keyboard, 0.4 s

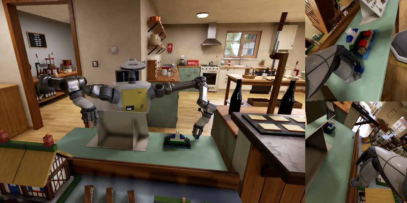R -347 379 801, -2 100 1, 92 2 -39, 34, tips 13 16 134, 16 86 135, 7 47 80, -11 43 71. L 338 596 1038, 0 100 0, 76 0 65, 24, tips 15 -31 133, 26 -72 135, 7 -70 135, -11 -45 62. Base. Camera 637, 0 30 95, 100 0 0

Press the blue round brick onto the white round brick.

L> a58 r65 s26 q7 x14 thumb -1 5 2 index 0 -3 1 middle 0 -3 1
